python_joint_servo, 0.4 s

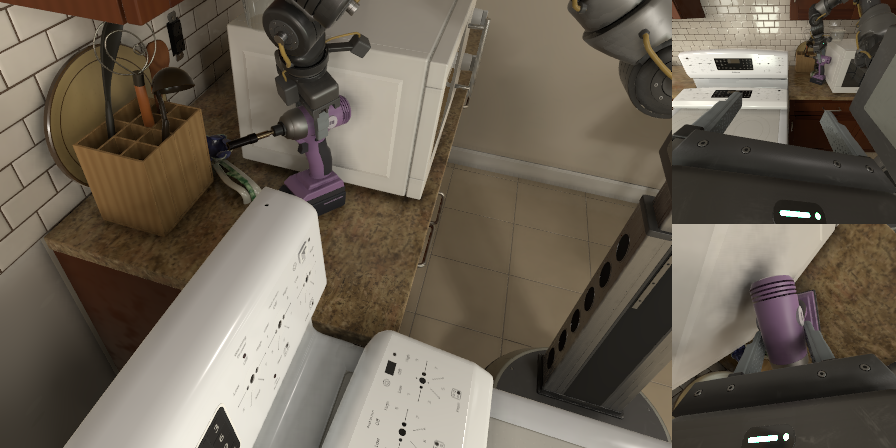R joints 8 129 -53 97 -67 28 117, 115 -738 190, -35 -5 -93, 58 77 -26, 51. L joints 63 43 -26 139 -53 13 -89, 380 69 362, 3 -98 -18, -97 1 -23, 110. Torso joints 778. Camera 771 -491 621, -69 -21 -69, -32 95 3
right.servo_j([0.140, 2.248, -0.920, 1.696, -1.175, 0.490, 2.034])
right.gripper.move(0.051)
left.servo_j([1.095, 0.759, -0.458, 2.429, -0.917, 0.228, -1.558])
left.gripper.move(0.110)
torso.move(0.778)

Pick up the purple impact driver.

right.servo_j([0.077, 2.289, -0.832, 1.662, -1.215, 0.555, 2.007])
right.gripper.move(0.041)
left.servo_j([1.083, 0.770, -0.450, 2.428, -0.910, 0.240, -1.565])
